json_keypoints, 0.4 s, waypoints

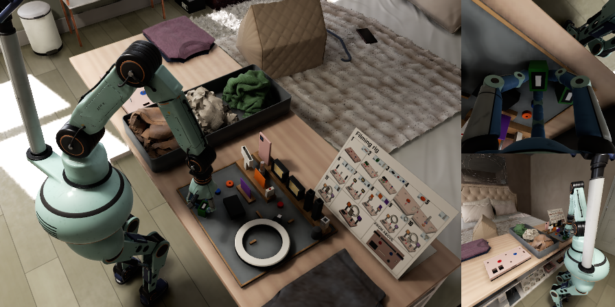R 140 -367 848, 0 1 -100, 26 97 1, 30, tips 0 -23 146, 20 12 146, -19 11 146. Base. Camera -498 -999 2098, 53 42 -74, 62 -78 -1
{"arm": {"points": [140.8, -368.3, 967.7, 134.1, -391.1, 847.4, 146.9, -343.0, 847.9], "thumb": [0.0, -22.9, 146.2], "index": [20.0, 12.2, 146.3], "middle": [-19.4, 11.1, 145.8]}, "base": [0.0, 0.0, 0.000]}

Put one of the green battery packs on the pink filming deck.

{"arm": {"points": [146.3, -360.2, 1020.5, 141.5, -376.0, 900.4, 150.5, -342.1, 900.7], "thumb": [0.0, -8.7, 139.7], "index": [0.9, -0.8, 135.2], "middle": [-1.3, 0.9, 136.1]}}
